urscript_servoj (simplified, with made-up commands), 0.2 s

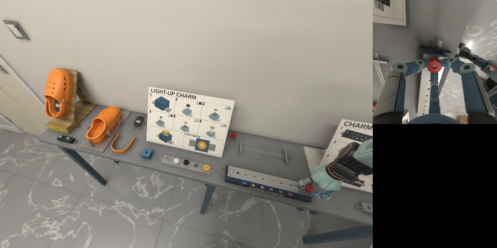R joints 26 33 111 6 30 167, 398 -207 62, 0 0 -100, -95 33 0, 25, tips 0 -22 146, 18 10 146, -17 8 146. Torso joints 282. Base. Camera 47 230 730, 63 17 -76, 26 -97 0
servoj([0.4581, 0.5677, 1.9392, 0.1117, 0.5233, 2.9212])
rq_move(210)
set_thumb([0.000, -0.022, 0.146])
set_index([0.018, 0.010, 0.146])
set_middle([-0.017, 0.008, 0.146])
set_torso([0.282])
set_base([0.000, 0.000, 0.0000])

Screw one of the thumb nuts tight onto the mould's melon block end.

servoj([0.4599, 0.5687, 1.9372, 0.1118, 0.5235, 2.6389])
rq_move(202)
set_thumb([0.000, -0.025, 0.146])
set_index([0.021, 0.012, 0.146])
set_middle([-0.019, 0.010, 0.146])
